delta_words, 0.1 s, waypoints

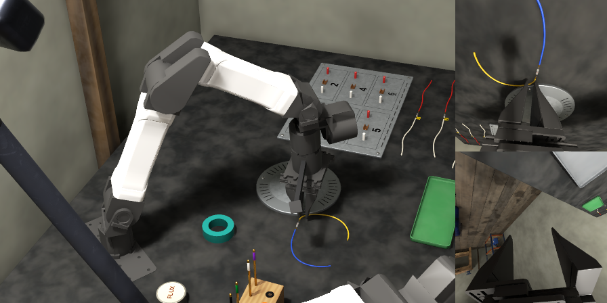R 259 894 675, 57 72 40, -43 -16 89, 75. L 98 999 1124, 7 99 12, -93 3 36, 12. Camera 1017, -3 60 80, 100 5 0

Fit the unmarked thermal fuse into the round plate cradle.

L left 7 up 2 near 8 tipaway 8 cw 8 tipright 3
